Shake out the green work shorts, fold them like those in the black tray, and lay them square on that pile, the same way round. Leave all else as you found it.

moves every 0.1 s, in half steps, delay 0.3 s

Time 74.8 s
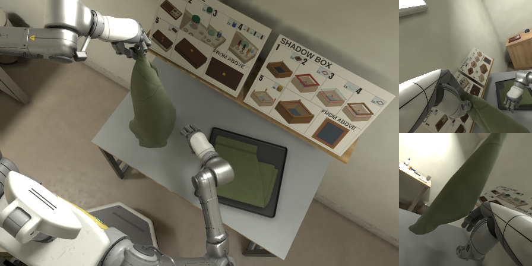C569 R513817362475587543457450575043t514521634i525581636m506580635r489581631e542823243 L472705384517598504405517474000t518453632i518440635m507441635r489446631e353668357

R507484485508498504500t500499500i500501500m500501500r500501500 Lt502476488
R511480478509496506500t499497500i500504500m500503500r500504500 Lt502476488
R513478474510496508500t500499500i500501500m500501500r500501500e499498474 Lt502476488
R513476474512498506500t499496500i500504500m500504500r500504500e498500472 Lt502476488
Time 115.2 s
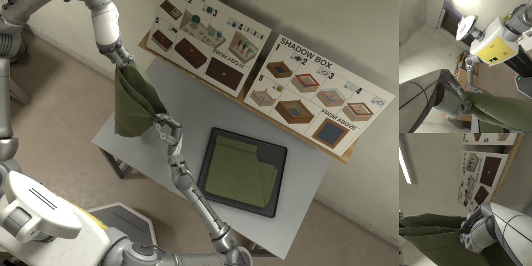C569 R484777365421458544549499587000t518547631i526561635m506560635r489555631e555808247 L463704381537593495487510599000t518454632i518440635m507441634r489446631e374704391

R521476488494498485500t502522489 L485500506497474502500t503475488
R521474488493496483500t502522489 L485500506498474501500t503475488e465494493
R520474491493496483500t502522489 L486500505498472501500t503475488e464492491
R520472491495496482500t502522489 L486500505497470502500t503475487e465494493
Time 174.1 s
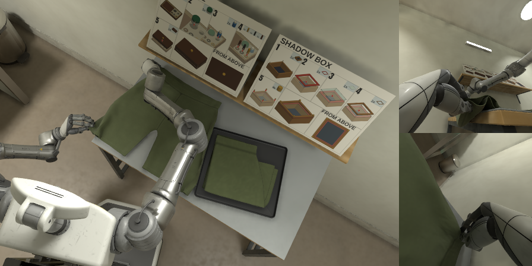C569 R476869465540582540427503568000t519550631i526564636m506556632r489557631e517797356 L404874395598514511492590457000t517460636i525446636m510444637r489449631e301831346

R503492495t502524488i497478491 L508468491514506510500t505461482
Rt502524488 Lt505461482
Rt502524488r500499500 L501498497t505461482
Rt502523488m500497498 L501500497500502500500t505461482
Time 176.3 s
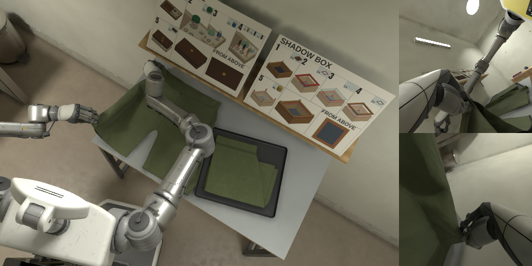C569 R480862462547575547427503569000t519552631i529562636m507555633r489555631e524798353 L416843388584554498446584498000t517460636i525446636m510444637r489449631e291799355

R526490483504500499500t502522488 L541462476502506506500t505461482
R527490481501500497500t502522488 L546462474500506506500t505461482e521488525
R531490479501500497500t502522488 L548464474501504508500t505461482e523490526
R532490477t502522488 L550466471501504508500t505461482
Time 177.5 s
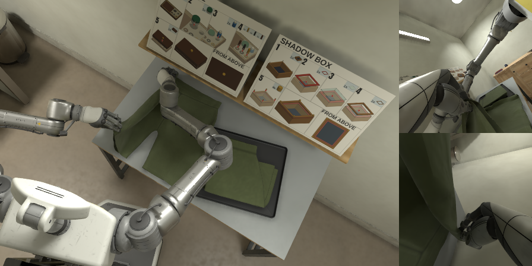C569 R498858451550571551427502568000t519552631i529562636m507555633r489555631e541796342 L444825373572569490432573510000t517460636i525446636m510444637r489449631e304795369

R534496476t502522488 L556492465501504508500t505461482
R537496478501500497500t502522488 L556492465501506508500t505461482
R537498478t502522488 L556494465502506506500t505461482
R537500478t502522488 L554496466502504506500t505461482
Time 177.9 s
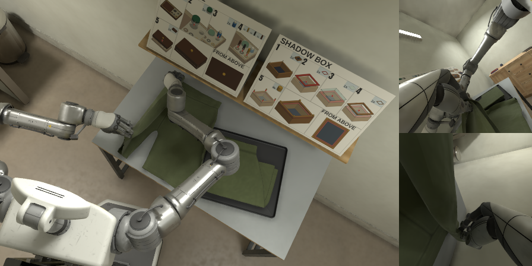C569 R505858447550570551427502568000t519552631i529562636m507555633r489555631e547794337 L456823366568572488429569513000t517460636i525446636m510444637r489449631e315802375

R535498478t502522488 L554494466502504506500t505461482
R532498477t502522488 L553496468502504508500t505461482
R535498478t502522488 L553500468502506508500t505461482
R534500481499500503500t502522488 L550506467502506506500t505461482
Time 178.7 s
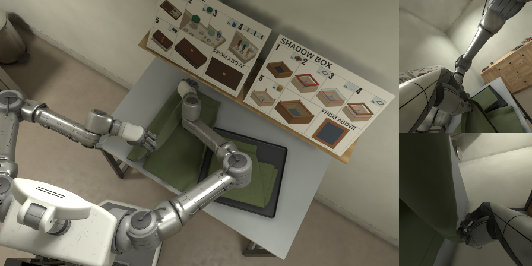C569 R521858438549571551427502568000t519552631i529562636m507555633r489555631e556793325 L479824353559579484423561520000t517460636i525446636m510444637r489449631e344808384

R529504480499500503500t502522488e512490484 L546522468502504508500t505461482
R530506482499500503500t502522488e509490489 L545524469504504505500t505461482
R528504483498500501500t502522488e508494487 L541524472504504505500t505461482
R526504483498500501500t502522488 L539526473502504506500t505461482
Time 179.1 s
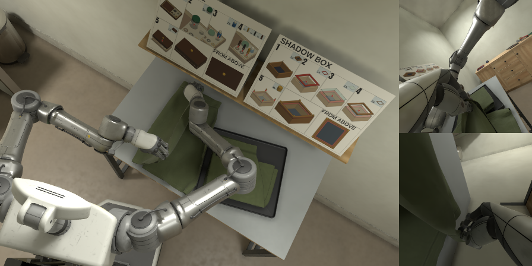C569 R528859434549572550427502568000t519552631i529562636m507555633r489555631e560791320 L490828346554583483421556524000t517460636i525446636m510444637r489449631e358810386

R526504483497500503500t502522488 L539528473502506506500t505461482
R526506483497500503500t502522488 L539532473502506508500t505461482
R525506486497500503500t502522488 L538534475504506507500t505461482
R525508486496500501500t502522488 L536538474504504507500t505461482
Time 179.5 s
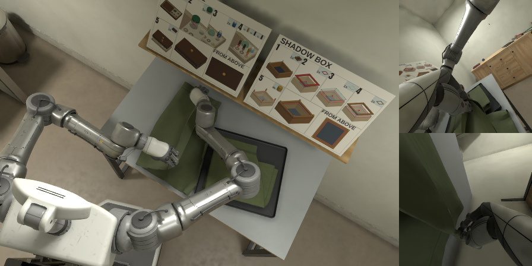C569 R535861430548573549427502569000t519552631i529562636m507555633r489555631e563790316 L500835341549585483419552527000t517460636i525446636m510444637r489449631e371812385

R521508487496500501500t502522488 L532538477502504506500t505461482
R519506488497500503500t502522488 L529540478502506506500t505461482
R518506490497500503500t502522488 L525538479504506505500t505461482
R516506491497500503500t502522488 L519536481504504505500t505461482
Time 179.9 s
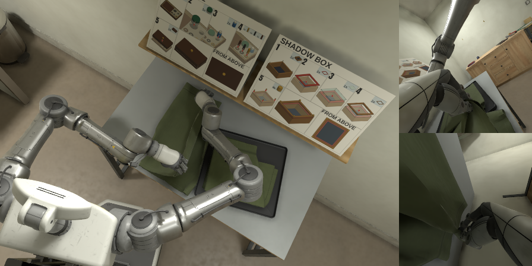C569 R540863427547575547427503568000t519552631i529562636m507555633r489555631e564788313 L508843335544588483418547532000t517460636i525446636m510444637r489449631e382812383

R513506494497500503500t502522488 L516532484502502506500t505461482
R511504494497500503500t502522488 L512530486501502504500t505461482
R509504495497500503500t502522488 L508528487503502503500t505461482
R509504495495500504500t502522488 L508526485503502503500t505461482
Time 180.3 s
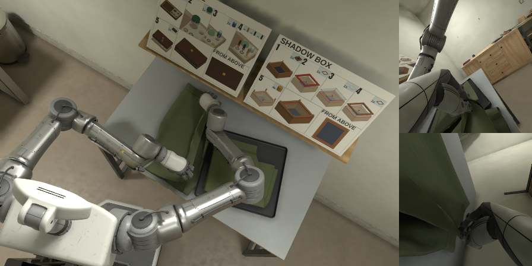C569 R544865425544578545427502568000t519552631i529562636m507555633r489555631e565787311 L514852332539590483417543536000t517460636i525446636m510444637r489449631e390813381

R509504495t502522488 L506528487501502504500t505461482
R507502496497502503500t502522488 L503526489501502504500t505461482
R503504497495502504500t502522488 L501524491501502504500t505461482
R502500499t502522488 L498518492t505461482
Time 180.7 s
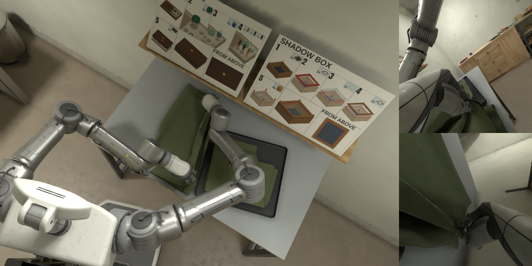C569 R547867425542580543427503568000t519552631i529562636m507555633r489555631e565785311 L516859329536592484416540538000t517460636i525446636m510444637r489449631e396815378

R500500500498500501500t502522488 L496508495t505461482
Rt502522488 Lt505461482
R497496499t502522488 Lt505461482
Rt502522488 L497498499501500502500t505461482
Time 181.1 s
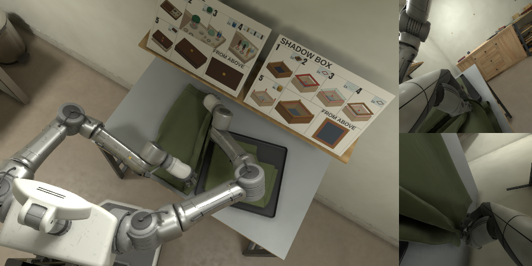C569 R548868424541582540427503568000t519552631i529562636m507555633r489555631e565784312 L517863328534593484416538539000t517460636i525446636m510444637r489449631e397816377

Rt502522488 Lt505461482
Rt502522488 Lt505461482
Rt502522488 Lt505461482
Rt502522488 Lt505461482
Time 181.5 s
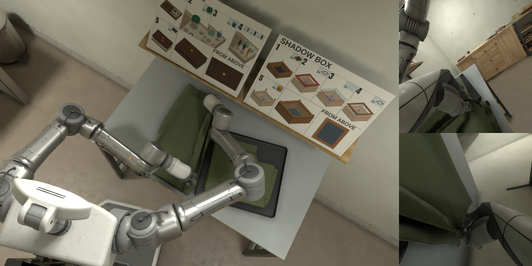C569 R548868424541582540427503568000t519552631i529562636m507555633r489555631e565783313 L517863328534593484416537539000t517460636i525446636m510444637r489449631e397816377

R496498499t502522488 L495498497t505461482
R494498500t502522488 Lt505461482
Rt502522488 Lt505461482
R497498499t502522488 Lt505461482
Rt502522488 Lt505461482
Rt502522488 Lt505461482
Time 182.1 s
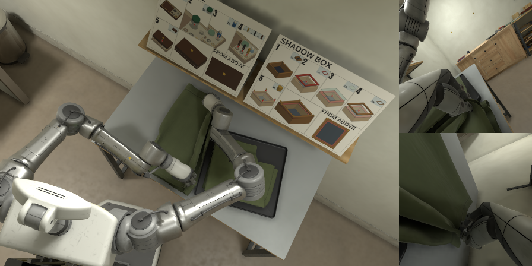C569 R547868424541582540427503568000t519552631i529562636m507555633r489555631e565783313 L516863328534593484416537539000t517460636i525446636m510444637r489449631e397816377

R499498498501496504500t502522488 L499502496503500503500t505461482
R501500497505492509500t502522488 L500504494505500509500t505461482
R504502494506490513500t502522488 L501504491507500515500t505461482
R504502494507488515500t502522488 L501506491507500517500t505461482
R506502494507488515500t502522488 L501508491507500517500t505461482
R505500496507488515500t502522488 L499508492507500517500t505461482
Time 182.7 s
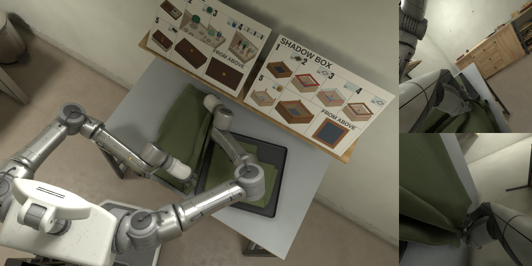C569 R547868424537583542425500566000t519552631i529562636m507555633r489555631e565784312 L516864327531594486415534539000t517460636i525446636m510444637r489449631e399814377

R505502496507488517500t502522488 L499506492510500518500t505461482
R504502494507488515500t502522488 L501506491509500516500t505461482
R503502495506490513500t502522488 L501506491507502515500t505461482
R501502497504492511500t502522488 L500504494507500515500t505461482
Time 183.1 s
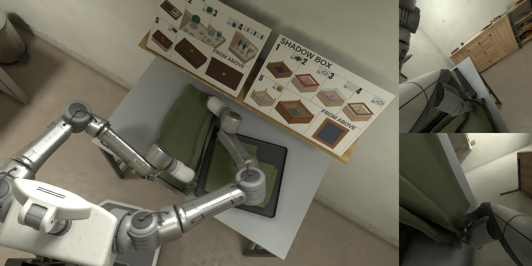C569 R549869424522584550420487558000t519552631i529562636m507555633r489555631e566787309 L516867326517598492411519541000t517460636i525446636m510444637r489449631e407805377

R499502498502494508500t502522488 L498502494t505461482
R499498498t502522488 Lt505461482
Rt502522488 Lt505461482
Rt502522488 Lt505461482
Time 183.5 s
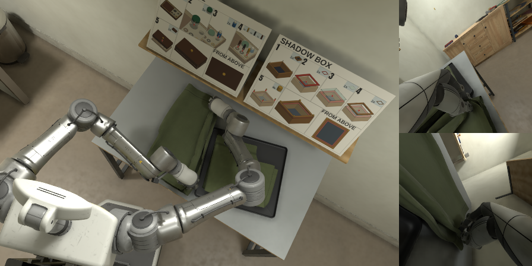C569 R549870424511584554418478552000t519552631i529562636m507555633r489555631e566789310 L517868325507600496410508542000t517460636i525446636m510444637r489449631e413800375

Rt502522488 Lt505461482
Rt502521489i493481492 Lt505462483i495518492m496513493r500499500
Rt499507496i495490496m500504501r499507501 Lt502477490i498506497m497504496r500492501
Rt497485502i496504499m500509501r499514501 Lt499501497i500489500m498489498r500486501
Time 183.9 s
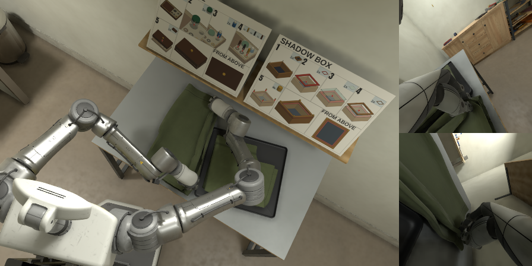C569 R549870424509583554417476551000t519552631i529562636m507555633r489555631e566789310 L517868325507600497409507542000t517460636i525446636m510444637r489449631e413799375

Rt495473503i496513499m500514501r500517500 Lt498516499i500478501m499484499r500474502
Rt495473503i497514499m500511501r500511499 Lt497519499i500479499m499486499r500481500
Rt497483501i498514500m500516502r500509499 Li499484499m499488500r500489499
Rt499495500i498508500m500513502 Lt499505500i499495499m500494500
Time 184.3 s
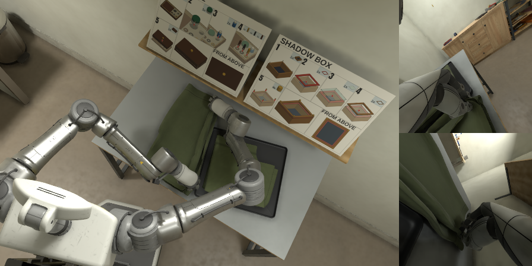C569 R549870424510583554417476551008t517541633i526566635m506563633r488567632e566789310 L517868325506600497409507542008t517461634i525438636m507435635r489434632e413800375

Ri500502501
Rt500501500i500498501m500503501 Lt500499500i500501500
Ri501497500
Ri500497500m500499500
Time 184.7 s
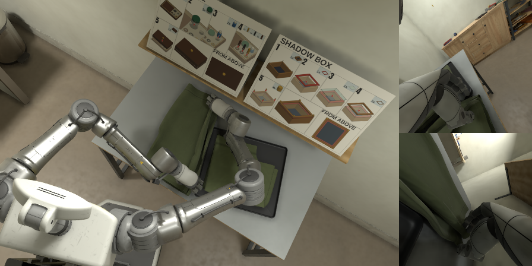C569 R549870424510583554417476551038t514525634i524580635m507578635r488576631e566789310 L517868325506600497409507542036t514476634i525423635m506424635r489423632e413800375

Ri500497500m500499500
Rm500499500
Rm500499500
hold
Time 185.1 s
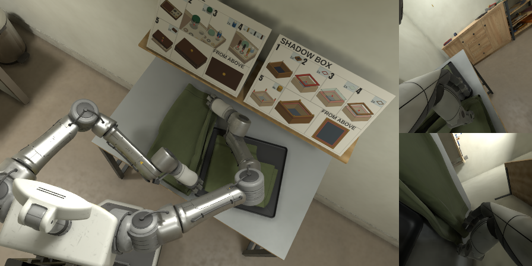C569 R549870424510583554417476551036t514525634i525577636m506578635r488576631e566789310 L517868325506600497409507542035t514475634i525424635m506424636r489423631e413799375

Ri501499499
Lt500501500i500499500m500499500r500499500
R508496493497502497500m500499500 L499482498500498500500t500502500i500498500m500498500r500498500
R525494486493506492500t500499500i500502500m500500501r500501500 L499460498499494498500t500501500i500499500m500499500r500499500
R531488479493510490500m500501500 L499448496499488498500t499503500i500497500m500497500r500497500
R526482477492514488500m500501500 L499450496499486498500t500501500i500499500m500499500r500499500
R515474474490518489500t500499500i500502500m500502499r500502500 L496462501499484498500t499504500i500496500m500496500r500496500
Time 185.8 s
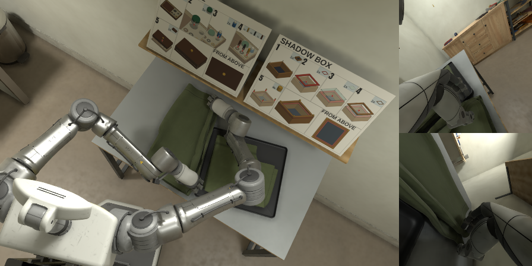C569 R551870423512584553418478552034t514525634i525575635m506576635r488576631e566788310 L517866325507600497409507541037t514476634i525422635m506423636r488422632e413799375

R505460471491522486500i500501500m500501500r500501500 L491474511500480500500t500501500i500500501m500499500r500500499
R496452468491526486500t500497500i500503500m500503500r500503500 L482480523501476502500t499503500i500497500m500497500r500497500
R489450466491528486500t500499500i500501500m500501500r500501500 L474482538501474502500t500500501i500501500m500500499r501500500e473500515
R486456463492526494500t499496500i500504500m500504500r500504500 L466484551501474502500t499503500i500497500m500497500r500496500
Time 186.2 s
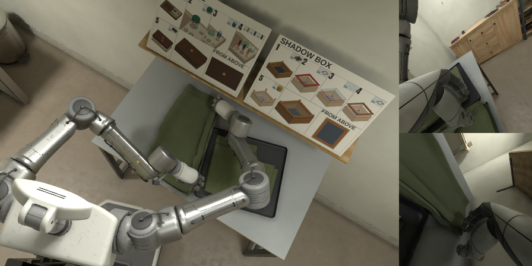C569 R557865417527586544424491564037t514524634i525578635m506578635r488578631e569779304 L517856326508600497404508528043t514479634i525419635m507419636r488419631e411798377

R488466462494524506500t500499500i499500500m500501500r500501500 L460486563501474502500t500499500i501500500m500501500r500501500
R491472459495524516500t499496500i499503500m500503500r500504500 L454488572501472502500t500503500i500496500m500497500r500497500
R490474455495524525500t500499500i500500501m500499500r501500500 L451490577501470502500t500499500i500500499m500499500r500501500
R487476452496522527500t499496500i500504500m500503500r500503500 L450492579501472502500t499503500i500497500m500496500r500497500
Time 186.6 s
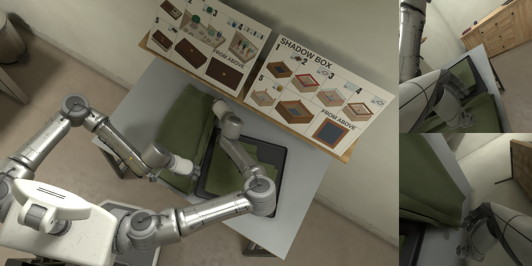C569 R556857410538586534436497577043t514521634i525580635m507581635r488581631e570773299 L511853335507600499401507511046t513481634i525418636m507418635r489417631e405799380

R485478448496522527500t500501500i500501500m500501500r500501500 L452494579501472502500t500500499i499500500m500499500r500499500
R481480449496524527500t500497500i500504500m500504500r500503500 L455494575501470502500t499504500i500497500m500497500r500496500
R480486450496524527500t500500499i500501500m500502500 L460498570501470504500t500501500i500499500m500499500r500499500e461496510
R477490455495524525500t499496500i500503500m500503500r500503500 L463500567499472504500t499504500i500497500m500497500r500497500e467494509
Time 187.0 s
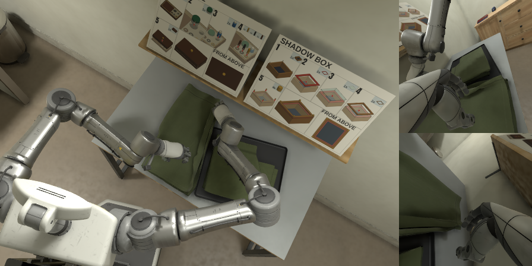C569 R553852400527593525452490587047t513519634i525582635m507582635r489583631e572769291 L501852352506600500401506490049t513482634i525416635m507416635r489416631e392800385

R474494460494524521500t500499500i500501500r500501500 L466500564499472503500t500501500i500499500m500499500r500499500e471496507
R469496462493524517500t499496500i500503500m500503500r500503500 L468502563499472503500t499503500i500497500m500497500r500497500
R467498464490526514500t500499500i500501500m500501500r500501500 L469502560501472504500t500501500i500499500m500499500r500499500
R468500466489528512500t499497500i500503500m500503500r500503500 L470504558501474504500t499503500i500497500m500497500r500497500
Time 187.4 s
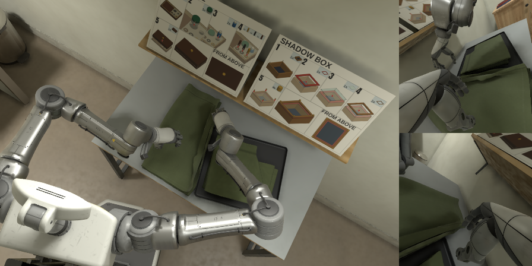C569 R549849390513597519471486595052t513517634i525585635m507585635r489586631e574767281 L493852367504600500405504469055t513484634i525414635m507413635r489413631e382800387

R471502467489528510500t500500501i500501500m500501500r500501500 L470506558501474502500t500501500i500499500m500499500r500499500
R471504469490524507500t499497500i500503500m500503500r500503500 L473508553499476503500t499503500i500497500m500497500r500497500
R472504471490522507500t500499500i500501500m500501500r500501500 L474508550499478503500t500501500i500499500m500499500r500499500
R474506473490522507500t499496500i500503500m500503500r500503500 L477506547501480502500t499503500i500497500m500497500r500497500
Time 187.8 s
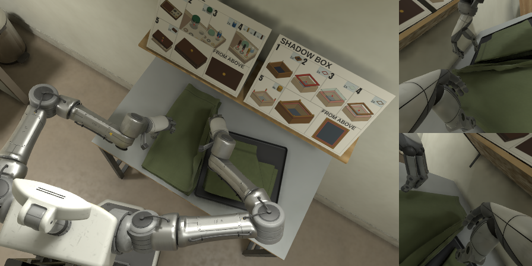C569 R542850382506599510492491599057t513514634i525587635m507588635r489588631e574767277 L487853381502600501413502450059t512487634i525412635m507411635r489411631e377800388

R476506472492520507500t499494500i500506500m500506500r500506500 L479506545501480502500t499506500i500494500m500494500r500494500
R481504481495514504500t499493500i500507500m500507500r500507500 L485504530501486502500t499506500i500494500r500494500
R491502490 L493502511500494500500
hold
